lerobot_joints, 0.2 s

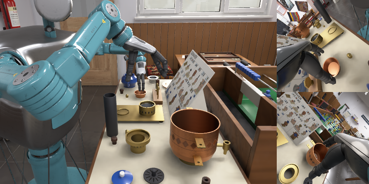R joints 111 32 -64 116 72 -90 53, 520 -60 302, 8 4 -100, 88 47 9, 96, tips 15 -12 123, 21 106 124, 4 106 125. L joints -32 68 47 114 110 -74 -64, 373 413 68, 1 -4 -100, -40 92 -4, 90, tips 15 6 124, 24 -99 126, 6 -100 125. Torso joints 154. Base. Camera 674 -706 529, -25 88 -40, 96 26 -1
{"right_j1.pos": 111.3, "right_j2.pos": 32.5, "right_j3.pos": -63.6, "right_j4.pos": 116.2, "right_j5.pos": 72.1, "right_j6.pos": -89.8, "right_j7.pos": 52.6, "right_grip.pos": 100, "right_thumb_x.pos": 15.1, "right_thumb_y.pos": -12.1, "right_thumb_z.pos": 123.1, "right_index_x.pos": 21.2, "right_index_y.pos": 105.7, "right_index_z.pos": 124.2, "right_middle_x.pos": 4.1, "right_middle_y.pos": 106.4, "right_middle_z.pos": 125.3, "left_j1.pos": -31.5, "left_j2.pos": 68.0, "left_j3.pos": 46.6, "left_j4.pos": 113.6, "left_j5.pos": 109.9, "left_j6.pos": -74.0, "left_j7.pos": -63.5, "left_grip.pos": 94, "left_thumb_x.pos": 14.7, "left_thumb_y.pos": 5.7, "left_thumb_z.pos": 124.4, "left_index_x.pos": 24.2, "left_index_y.pos": -99.4, "left_index_z.pos": 125.7, "left_middle_x.pos": 6.1, "left_middle_y.pos": -99.6, "left_middle_z.pos": 125.2, "t1.pos": 154.2, "forward.pos": 0.0, "left.pos": 0.0, "turn_left.pos": 0.0}

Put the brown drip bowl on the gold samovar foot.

{"right_j1.pos": 111.3, "right_j2.pos": 32.4, "right_j3.pos": -63.6, "right_j4.pos": 116.2, "right_j5.pos": 72.1, "right_j6.pos": -89.8, "right_j7.pos": 52.6, "right_grip.pos": 100, "right_thumb_x.pos": 15.0, "right_thumb_y.pos": -12.0, "right_thumb_z.pos": 123.1, "right_index_x.pos": 21.2, "right_index_y.pos": 105.6, "right_index_z.pos": 124.3, "right_middle_x.pos": 4.0, "right_middle_y.pos": 106.3, "right_middle_z.pos": 125.3, "left_j1.pos": -31.6, "left_j2.pos": 67.9, "left_j3.pos": 45.8, "left_j4.pos": 113.6, "left_j5.pos": 109.2, "left_j6.pos": -73.3, "left_j7.pos": -64.2, "left_grip.pos": 94, "left_thumb_x.pos": 14.7, "left_thumb_y.pos": 6.4, "left_thumb_z.pos": 124.6, "left_index_x.pos": 24.2, "left_index_y.pos": -99.4, "left_index_z.pos": 125.7, "left_middle_x.pos": 6.1, "left_middle_y.pos": -99.7, "left_middle_z.pos": 125.2, "t1.pos": 154.2, "forward.pos": 0.0, "left.pos": 0.0, "turn_left.pos": 0.0}
